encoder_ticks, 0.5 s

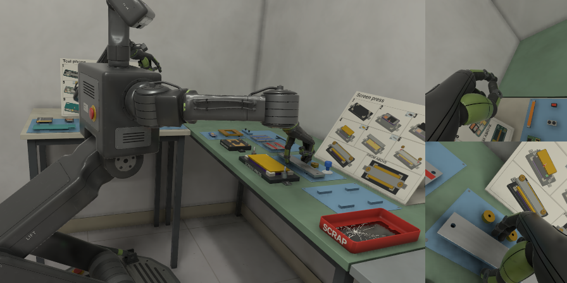R joints 99 48 -105 96 60 -65 70, 583 -251 21, 0 0 -100, 98 -21 0, 56, tips 15 12 124, 24 82 125, 7 82 125, -10 40 67, -22 39 60. L joints 1 69 56 134 62 -108 36, 327 468 230, 31 15 -94, -85 -39 -34, 0, tips 33 -78 94, 29 -110 121, 5 -40 64, -10 -37 59, -22 -38 55. Torso joints 233. Base. Camera -331 -1019 403, 55 78 -28, 83 -55 8
3171,2593,855,3141,2730,1309,2844,56,15,12,124,24,82,125,7,82,125,-10,40,67,-22,39,60,2061,2835,2690,3576,2756,816,2452,0,33,-78,94,29,-110,121,5,-40,64,-10,-37,59,-22,-38,55,233,0,0,2048

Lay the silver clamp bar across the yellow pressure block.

3171,2593,855,3141,2730,1309,2844,43,15,18,124,24,75,126,7,75,125,-10,40,67,-21,39,60,2061,2835,2690,3576,2756,816,2452,0,33,-78,95,29,-110,121,5,-40,64,-10,-37,58,-22,-38,55,233,0,0,2048
